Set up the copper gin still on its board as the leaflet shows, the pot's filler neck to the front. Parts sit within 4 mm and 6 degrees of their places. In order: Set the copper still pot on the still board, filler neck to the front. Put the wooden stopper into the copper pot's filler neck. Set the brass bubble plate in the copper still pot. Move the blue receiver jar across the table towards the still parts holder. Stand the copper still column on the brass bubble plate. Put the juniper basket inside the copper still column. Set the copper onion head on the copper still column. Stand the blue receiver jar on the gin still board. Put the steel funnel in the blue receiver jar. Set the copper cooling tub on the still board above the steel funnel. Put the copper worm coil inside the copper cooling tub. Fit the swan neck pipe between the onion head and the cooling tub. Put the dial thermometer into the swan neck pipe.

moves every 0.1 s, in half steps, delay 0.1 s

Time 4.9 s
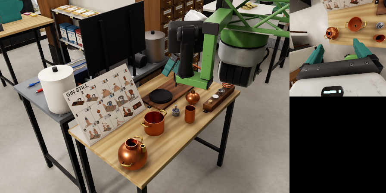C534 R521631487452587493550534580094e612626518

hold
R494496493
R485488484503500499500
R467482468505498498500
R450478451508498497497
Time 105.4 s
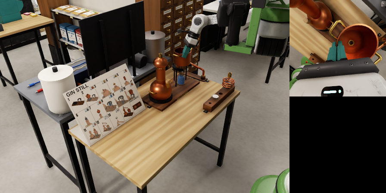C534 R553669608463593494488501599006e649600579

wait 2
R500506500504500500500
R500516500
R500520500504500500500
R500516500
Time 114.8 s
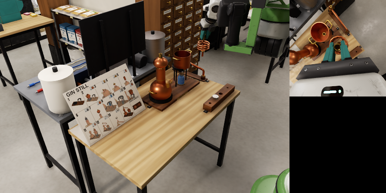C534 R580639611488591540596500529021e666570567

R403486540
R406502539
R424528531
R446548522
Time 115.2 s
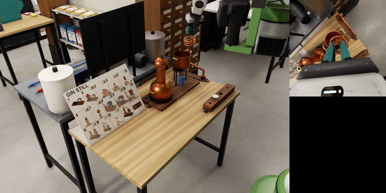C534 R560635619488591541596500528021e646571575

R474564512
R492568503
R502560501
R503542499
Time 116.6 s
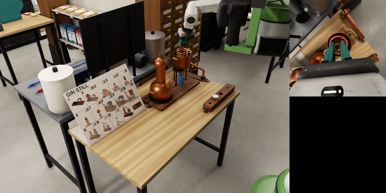C534 R553656622488590541596500528021e638583580

R500524500
R500528500
R500530500
R500526500
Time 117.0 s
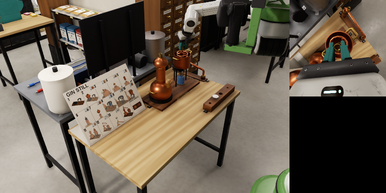C534 R553662622488590541596500528021e638586581

R501518498
R501508498
hold
hold
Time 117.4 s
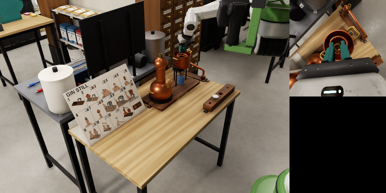C534 R553666622488590541596500528021e637588581

R500502500498500499515
hold
hold
hold
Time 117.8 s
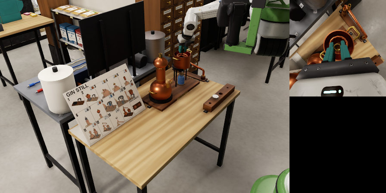C534 R553666622488591541596500528021e637588581

hold
hold
hold
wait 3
R503484493
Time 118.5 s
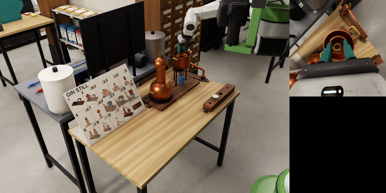C534 R553666622488591541596500528036e637588581

R505468487
R513450488500498500500
R524446499500496500500
R537460531501490498500
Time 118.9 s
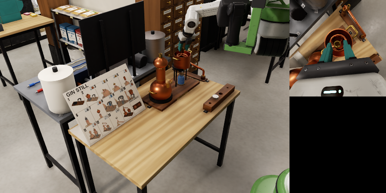C534 R554660620488591541596500529036e639585580

R551484569500482496500
R557502591500478496500
R557512591500474496503
R553536585500470496500
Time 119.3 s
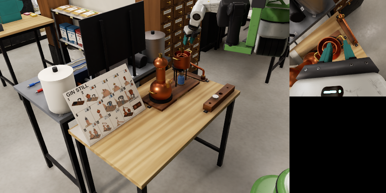C534 R564655632486591539592498539036e647585578

R547560574500468494500
R535584554502468494500
R522598536502470494500
R515604523502474494500
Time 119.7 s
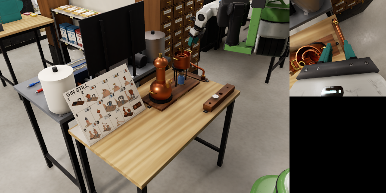C534 R573667647481592535581495558039e650597579

R509600514503478497500
R505582510503484497500
R503562510501490498500
R497540507501494498500
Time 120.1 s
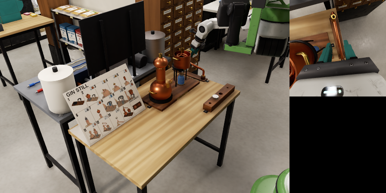C534 R576687651478592533570492571039e648611579

R500530506
R499516504
hold
hold
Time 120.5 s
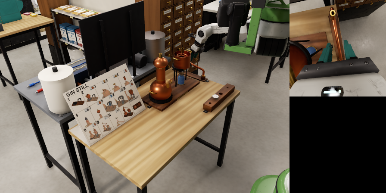C534 R576694653478592532568491572039e645616579

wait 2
R496510505
R493524508499500502495
R489538513
R490544515502500501493
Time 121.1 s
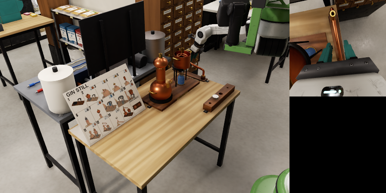C534 R575696654478592532568491572039e643617579

R490542515
R491534512
R495526509
R495520507
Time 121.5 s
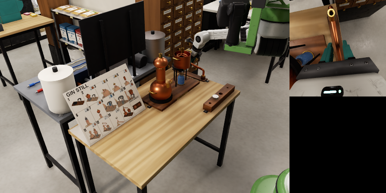C534 R573705656478592532568491573032e637624579

R499512504
hold
hold
R500498500500500500468
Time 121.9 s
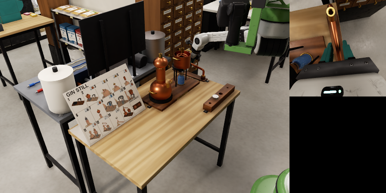C534 R572708657478592533568491572032e634626578

hold
hold
hold
hold
hold
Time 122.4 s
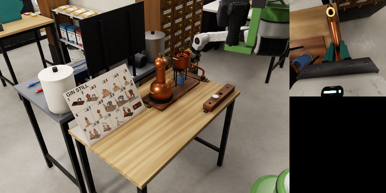C534 R572708657478592533568491572015e634626578

hold
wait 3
R500484500
R500466500
R500450500
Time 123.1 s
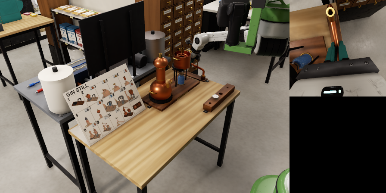C534 R572707657478592533568491572012e635625578

R499442497
R496428494498490499500
R493414491500478500500
R489402485500468500500
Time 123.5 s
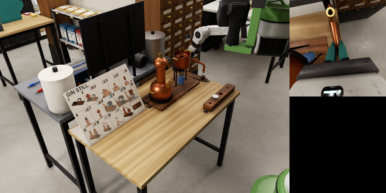C534 R572695657477592532567491574012e639618580

R487394482500464500500
R487392482500460500500
R487394482499460502500
R487400482499460502500
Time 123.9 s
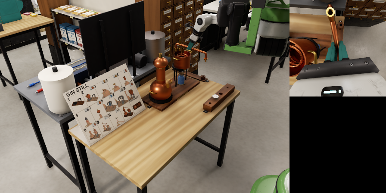C534 R569674654470592526546490588012e644608580

R486408482500460500500
R483418476500460500500
R481426471498460499500
R480434469500460500500
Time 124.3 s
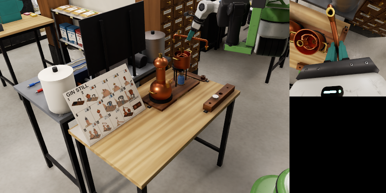C534 R566655649464592516519491598012e644601580

R477442465500460500500
R472448457500462500500
R464452448499462502500
R459462439500460500500
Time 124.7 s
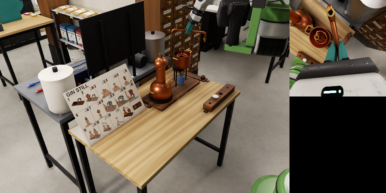C534 R561642642461592505490491599012e642596581

R456472432500460500500
R449484425500460500500
R449492421498460499500
R446496422498460499500
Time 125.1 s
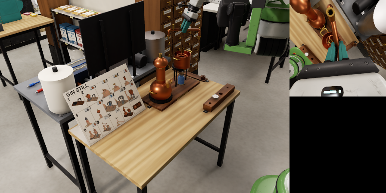C534 R552636628461592494462490592012e639594581

R450498423500462500500
R450500423499466502500
R448500422499470502500
R453500428498476499500
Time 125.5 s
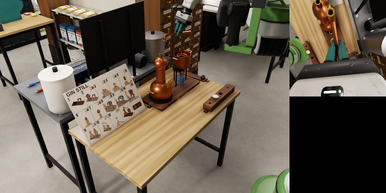C534 R541636612464592483439490578012e634595582

R461502440500480500500
R475510460500486500500
R484516479
R495512492
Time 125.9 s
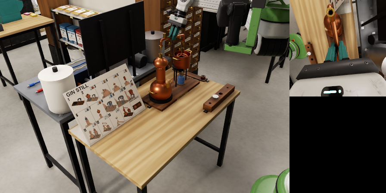C534 R533637599467592478428491568012e628596583

R499504497
hold
hold
hold
R502508501
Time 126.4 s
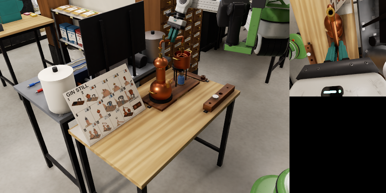C534 R532639598467592477427491568012e628597583

R502518501499500497500
R502520501
R500516500
R502516501
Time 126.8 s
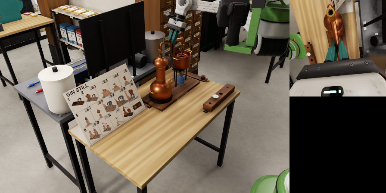C534 R532642599468592477427492568012e627598583

R500516500
R500516500
R501514498
R501508498
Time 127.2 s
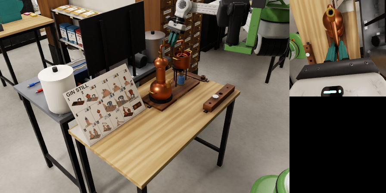C534 R532646599468592477427492568012e628600583

hold
hold
R500500500500500500517
hold
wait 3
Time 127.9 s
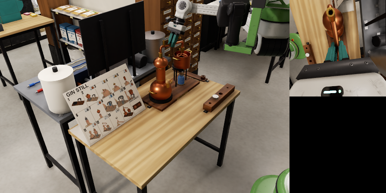C534 R532647599468592477427492568012e628601583

hold
hold
hold
R507484505
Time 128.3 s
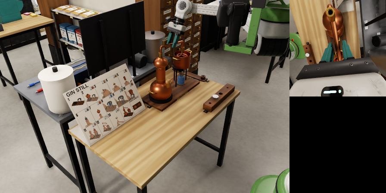C534 R532647599468592477427492568029e628601583

R512468507
R526454504500504500500
R541452494500510500504
R561468474498522499500
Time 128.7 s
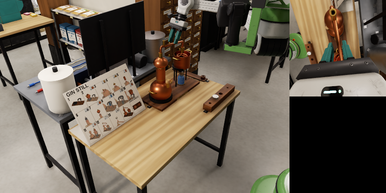C534 R536640599468592478429492570029e630598582

R575488456498532499508
R581510445498538499500
R582522443498538499506
R570532452496538499500
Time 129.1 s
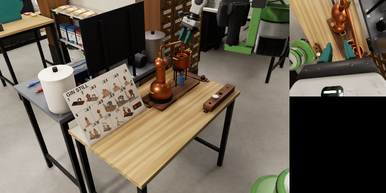C534 R551639590464592485447492584040e649595579

R558534460496538499500
R550538465496540499500
R551542466498540499505
R551544468497538501500
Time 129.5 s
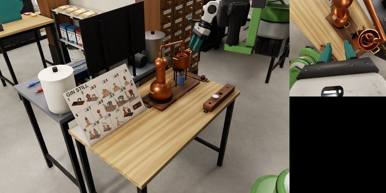C534 R563646582461592494473494596044e666596572

R551548468497538501503
R549552467498538499500
R549556467498538499500
R548558469496538499500
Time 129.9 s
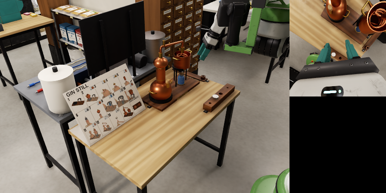C534 R574657575461592504500495600048e678598565

R547558471496538500505
R544560474497538501500
R542562473498540499503
R540564475498540499500
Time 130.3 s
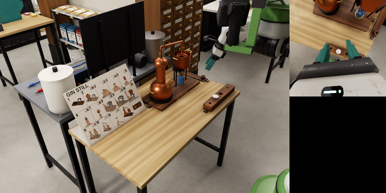C534 R584670570463592513528498596056e686603557

R540568475498538499503
R542572475498538499500
R544576474500538500503
R545578472499538502500
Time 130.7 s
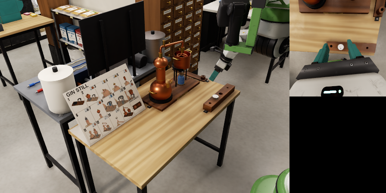C534 R592684564468592522553499585062e692613551

R542576473497536501500
R531564480498530499500
R520548488500520500500
R510536495500510500500
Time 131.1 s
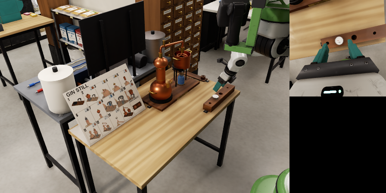C534 R599699559472592528572500570062e697627538

R504528500
R502518501
hold
hold
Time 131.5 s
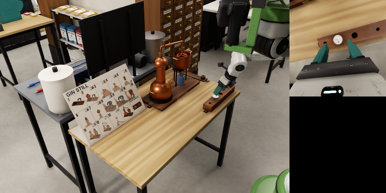C534 R601704559473592529574500568062e697632536

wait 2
R497510503
R493522508500500500496
R489534511
R489540513500500500494
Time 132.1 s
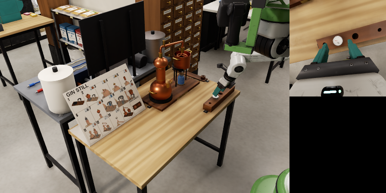C534 R600707560473592529574500568062e696633536

R489538511
R490530509
R493524508
R495520507
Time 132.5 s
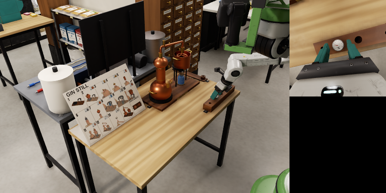C534 R597715563473592529574500568056e693638537

hold
hold
hold
R500500500500500500460
R500500500500500500460
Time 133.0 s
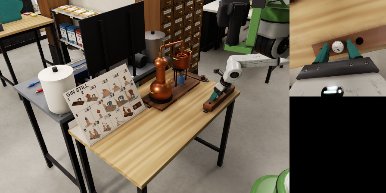C534 R597717563473592529574500568056e692639537

R500500500500500500460
R500498500500500500460
R500498500500500500460
R500500500500500500490
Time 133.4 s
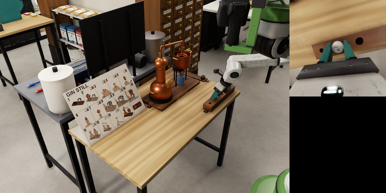C534 R597717563473592529574500568036e692639537

R500500500500500500490
R500500500500500500490
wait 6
R500482500
R500466500
R498454499
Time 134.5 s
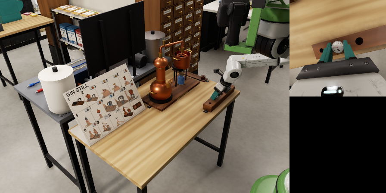C534 R597716563473592529574500568036e692639538

R495446502
R485432505
R473420509
R462408511
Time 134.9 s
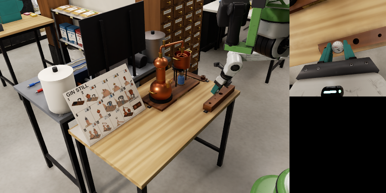C534 R595704564473592529574500568036e693634541

R456400513
R454396514
R453396516
R451396516
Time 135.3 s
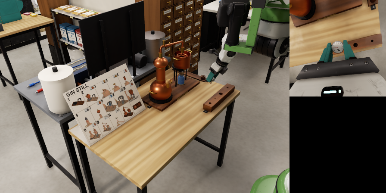C534 R587684566473592529574500568036e685627553

R449396517
R444398517
R442402518
R439404519
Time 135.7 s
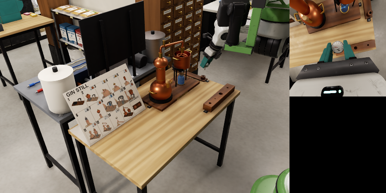C534 R575660570473592529574500568036e670613569

R436404521
R432408521
R428412522
R424416525
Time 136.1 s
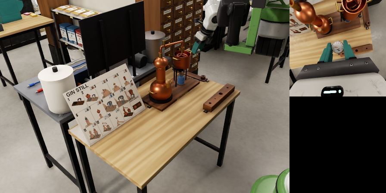C534 R563642574474592528574500568036e658603576

R422420526
R415426527
R408436527
R402456531e405472508
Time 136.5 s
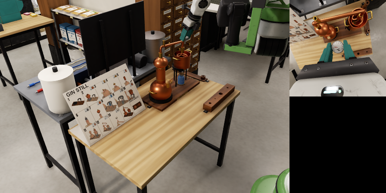C534 R547626579474592528574500568036e640591581

R400474532e406484505
R412492528e418492501
R429502522e436500499
R456514515e464506499
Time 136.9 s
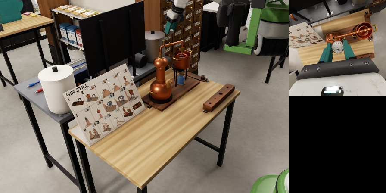C534 R527619585474592528574500568036e621586582

R476520508e483508500
R492514503e496506500
Re497508501
hold
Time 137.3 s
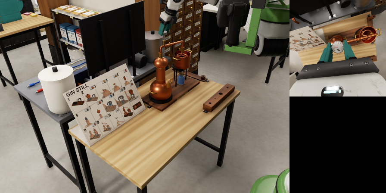C534 R520622587473592529574500568036e615587582

hold
hold
R500508500
R503516499
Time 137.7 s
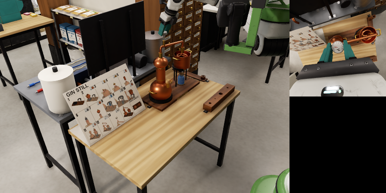C534 R520622587473592529574500568036e615588582

R503518499
R500516500
R500520500
R501524498
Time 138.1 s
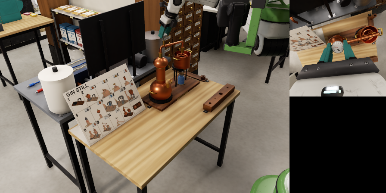C534 R520626587473592529574500568036e616590582

R501520498
R500516500
hold
hold
